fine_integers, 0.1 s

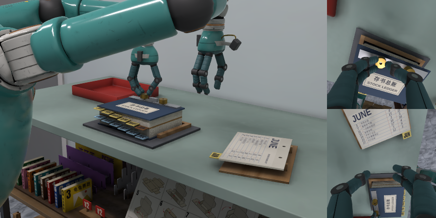R 511 -366 169, 0 0 -100, -100 -2 0, 50, tips 0 -34 146, 12 33 147, -12 33 147. L 547 -88 103, 1 1 -100, 34 -94 0, 14, tips 0 16 145, 12 -15 146, -12 -15 146. Base. Camera -365 -964 406, 72 63 -28, 66 -75 1
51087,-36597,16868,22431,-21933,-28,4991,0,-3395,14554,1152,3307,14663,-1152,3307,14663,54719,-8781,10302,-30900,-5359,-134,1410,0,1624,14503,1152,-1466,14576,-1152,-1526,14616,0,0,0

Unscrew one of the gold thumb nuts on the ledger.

51155,-36619,16853,22428,-21933,-38,4983,0,-3388,14557,1152,3258,14692,-1152,3258,14692,54796,-8704,9707,-28496,-13041,-106,0,0,1193,14386,1152,-1261,14525,-1152,-1246,14551,-2,1,1
